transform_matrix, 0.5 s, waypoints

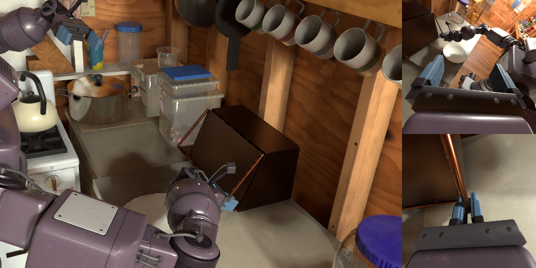R 713 -94 47, 82 -2 -57, -2 -100 1, 11. L 409 337 431, 26 -92 -29, -90 -35 28, 94. Camera 139 -961 778, 42 79 -44, 89 -44 6
right matrix: 0.572 -0.020 0.820 0.713 -0.005 -1.000 -0.021 -0.094 0.820 0.007 -0.572 0.047; gripper: 0.011
left matrix: 0.360 -0.895 0.262 0.409 -0.189 -0.345 -0.919 0.337 0.914 0.281 -0.293 0.431; gripper: 0.094

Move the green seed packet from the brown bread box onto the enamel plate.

right matrix: 0.596 -0.024 0.803 0.690 -0.004 -1.000 -0.026 -0.093 0.803 0.012 -0.596 0.071; gripper: 0.008
left matrix: 0.372 -0.855 0.362 0.432 -0.160 -0.443 -0.882 0.342 0.914 0.271 -0.301 0.394
